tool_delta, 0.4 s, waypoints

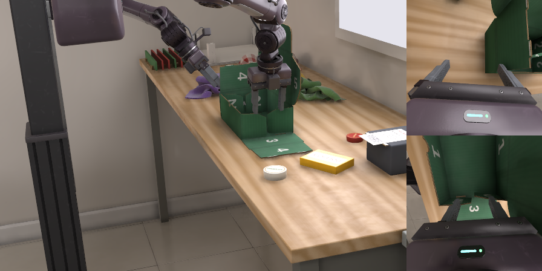R 147 498 1715, -5 97 22, 98 0 21, 64. L 9 487 2002, 61 79 -11, 14 -24 -96, 110. Base. Camera 585, -2 31 95, 100 7 0

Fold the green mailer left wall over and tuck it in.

R495496512502499501501 L552511501500496500501
